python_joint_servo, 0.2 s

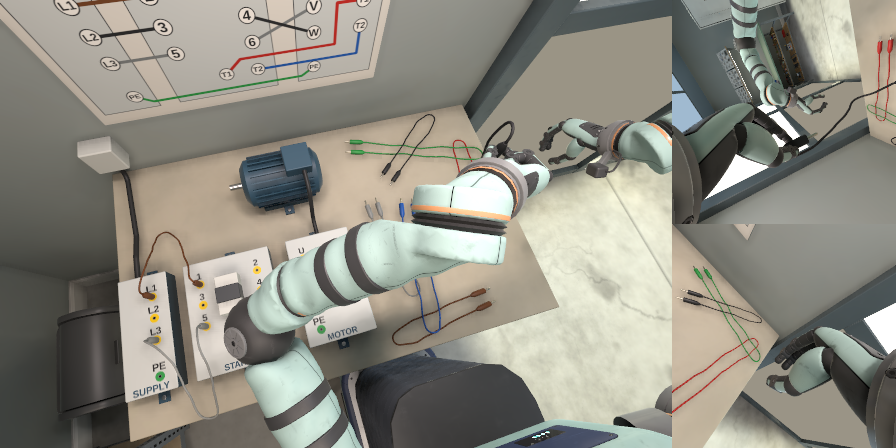R joints 107 86 -90 106 -118 70 -149, 555 -299 226, 0 0 -100, 100 0 0, 19, tips 13 24 104, 18 55 105, 3 55 105. L joints 91 39 -26 106 103 -84 -26, 490 -28 434, 80 -34 -49, 39 92 0, 1, tips 14 -30 104, 14 -49 105, 6 -38 52. Torso joints 231. Base. Camera 336 256 781, 30 -14 -94, -27 -96 6
right.servo_j([1.864, 1.495, -1.572, 1.858, -2.062, 1.216, -2.608])
right.gripper.move(0.019)
right.move_thumb(0.013, 0.024, 0.104)
right.move_index(0.018, 0.055, 0.105)
right.move_middle(0.003, 0.055, 0.105)
left.servo_j([1.585, 0.682, -0.451, 1.847, 1.790, -1.470, -0.460])
left.gripper.move(0.001)
left.move_thumb(0.014, -0.030, 0.104)
left.move_index(0.014, -0.049, 0.105)
left.move_middle(0.006, -0.038, 0.052)
torso.move(0.231)
base.move(0.000, 0.000, 0.000)

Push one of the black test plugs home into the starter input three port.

right.gripper.move(0.020)
right.move_thumb(0.013, 0.023, 0.105)
right.move_index(0.018, 0.055, 0.106)
right.move_middle(0.004, 0.056, 0.105)
left.servo_j([1.582, 0.680, -0.447, 1.844, 1.788, -1.466, -0.467])
left.gripper.move(0.000)
left.move_thumb(0.015, -0.044, 0.099)
left.move_index(0.016, -0.033, 0.099)
